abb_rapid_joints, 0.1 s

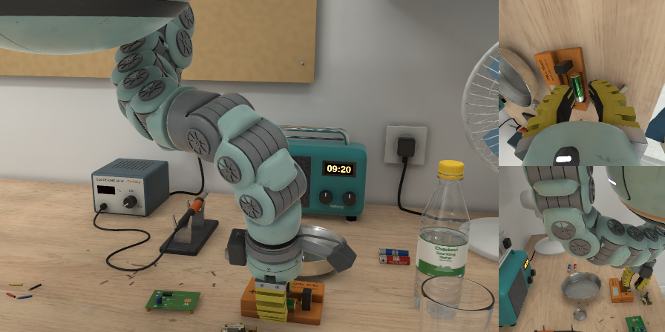R joints 99 4 28 16 73 -33 -28, 79 -234 41, 36 1 -93, -93 1 -36, 23. Torso joints 794. Camera -524 -324 393, 94 20 -27, 21 -98 0
MoveAbsJ [99.4,4.2,28.3,16.2,72.9,-33.1,-28.5], vmax, fine, tool0;
g_MoveTo 22.9;
Set_torso [794.5];

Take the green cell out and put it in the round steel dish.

MoveAbsJ [99.2,2.7,29.1,18.5,73.1,-32.3,-21.1], vmax, fine, tool0;
g_MoveTo 29.9;
